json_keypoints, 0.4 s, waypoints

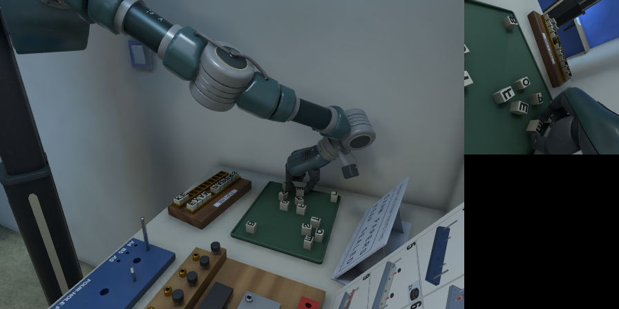R 491 -382 24, 26 25 -93, -73 68 -2, 6, tips 15 31 124, 16 61 125, 6 43 72, -10 40 64, -21 39 58. Base. Camera -39 -849 439, 51 76 -41, 82 -57 -2
{"arm": {"points": [459.8, -411.3, 136.4, 500.4, -390.5, 24.6, 481.2, -372.6, 24.1], "thumb": [15.3, 31.2, 123.8], "index": [15.9, 61.5, 125.1], "middle": [6.3, 43.4, 71.9], "ring": [-9.6, 40.0, 63.9], "little": [-21.2, 39.4, 57.6]}, "base": [0.0, 0.0, 0.000]}

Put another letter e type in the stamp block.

{"arm": {"points": [444.1, -418.0, 180.8, 478.7, -389.8, 68.9, 462.3, -378.4, 68.5], "thumb": [16.2, 43.2, 120.5], "index": [17.5, 50.4, 121.7], "middle": [6.3, 43.4, 67.4], "ring": [-9.5, 39.9, 59.8], "little": [-20.4, 39.4, 54.9]}, "base": [-0.1, 0.0, 0.000]}
